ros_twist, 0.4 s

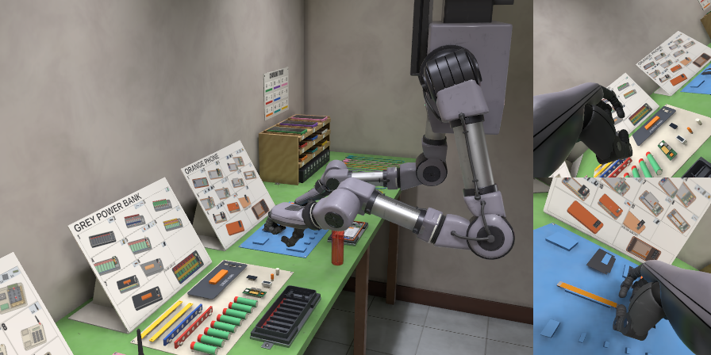R 454 -324 15, 2 13 -99, 95 -32 -2, 4, tips 16 33 108, 22 60 110, 5 43 75, -11 40 67, -27 38 60. L 428 231 203, 45 -21 -87, -79 36 -50, 10, tips 16 -29 108, 22 -64 110, 5 -43 74, -11 -40 66, -27 -37 59. Base. Camera 144 1484 758, 23 -93 -30, -97 -23 -2

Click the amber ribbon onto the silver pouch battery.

right_twist: {linear: {x: 0.001, y: 0.001, z: -0.028}, angular: {x: 0.00, y: 0.00, z: 0.00}}
right_gripper: {position: 0.003}
right_thumb: {thumb_x: 0.000, thumb_y: 0.000, thumb_z: 0.000}
right_index: {index_x: 0.000, index_y: 0.000, index_z: 0.000}
right_middle: {middle_x: 0.000, middle_y: 0.000, middle_z: 0.000}
right_ring: {ring_x: 0.000, ring_y: 0.000, ring_z: 0.000}
right_little: {little_x: 0.000, little_y: 0.000, little_z: 0.000}
left_twist: {linear: {x: 0.000, y: 0.000, z: 0.000}, angular: {x: 0.00, y: 0.00, z: 0.00}}
left_gripper: {position: 0.011}
left_thumb: {thumb_x: 0.000, thumb_y: 0.000, thumb_z: 0.000}
left_index: {index_x: 0.000, index_y: 0.000, index_z: 0.000}
left_middle: {middle_x: 0.000, middle_y: 0.000, middle_z: 0.000}
left_ring: {ring_x: 0.000, ring_y: 0.000, ring_z: 0.000}
left_little: {little_x: 0.000, little_y: 0.000, little_z: 0.000}
cmd_vel: {linear: {x: 0.000, y: 0.000}, angular: {z: 0.000}}
